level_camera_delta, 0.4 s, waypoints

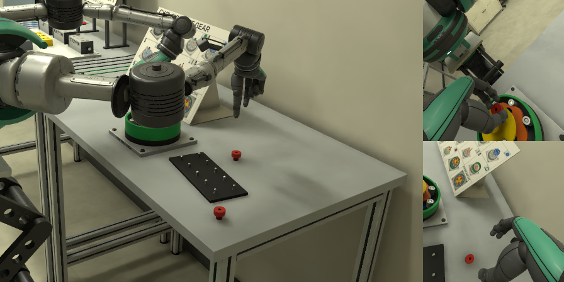R 103 469 1252, 0 100 -1, 22 1 98, 68, tips 15 5 124, 24 86 125, 6 89 125, -10 40 66, -22 39 60. L -151 505 1367, 0 100 0, 92 0 39, 18, tips 27 -31 124, 24 -67 126, 3 -62 124, -10 -43 56, -22 -42 51. Base. Camera 1469, 3 41 91, 100 -7 0

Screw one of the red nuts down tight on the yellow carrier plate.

R500500500500500500471t500517500i500486500m500487500r500500500l501500501 L500500500500500500518t491509501i500494500m502488501r500501504l500501503 B500500500
